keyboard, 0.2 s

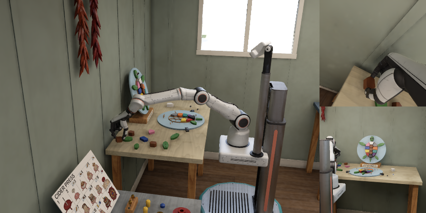R -267 966 2015, 0 100 0, -95 0 33, 21, tips 22 37 176, 22 97 178, 9 62 96, -14 57 85, -30 57 77. Base. Camera 1032, 0 35 94, 100 -1 0

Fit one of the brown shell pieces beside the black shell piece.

> d17 r19 w14 e4 x15 middle 0 0 -3 ring -1 0 -3 little 0 0 -1
